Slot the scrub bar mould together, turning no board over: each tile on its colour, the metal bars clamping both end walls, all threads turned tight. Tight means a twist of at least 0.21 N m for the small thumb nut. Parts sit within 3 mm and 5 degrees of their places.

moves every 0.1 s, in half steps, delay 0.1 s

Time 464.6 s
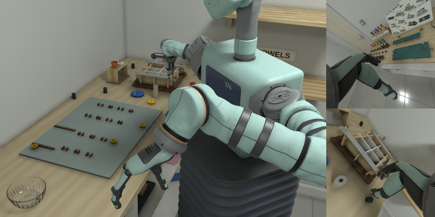C528 R513675669502600495520504598038t513514604i520565605m505565606e575637615 L493614382500600500590500543081t513510603i518411604m503410605e583590371

hold
hold
hold
hold
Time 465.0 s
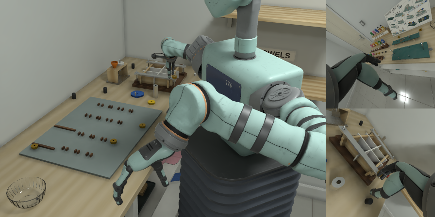C528 R513674668503600495520504598038t513514604i520565605m505565606e575637615 L493615381500600500590500543081t513510603i518411604m503410605e583591371

hold
R496490499500498500500e495512496
R487478487500496500500e487524494
R470478467500490500500e486518499
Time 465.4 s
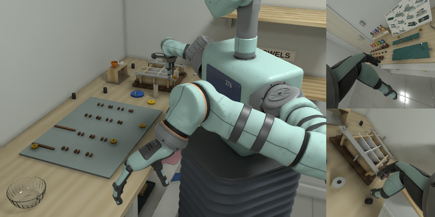C528 R513674668502600495519504598038t513514604i520565605m505565606e574639615 L493614382500600500590500543081t513510603i518411604m503410605e583591371

R448486450500482500500
R434492438500478500500
R428496433499476502500
R427498432499474502500
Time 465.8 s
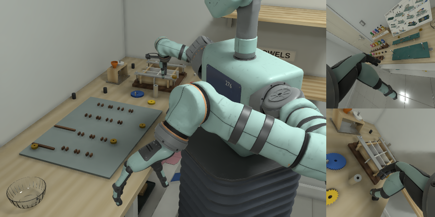C528 R501671657503600496505504600038t513514604i520565605m505565606e568641617 L493615382500600500590500543081t513510603i518411604m503410605e583591371

R425498430499474502500
R426498429499474502500
R426498429500474503500
R425496430500474503500e444496518
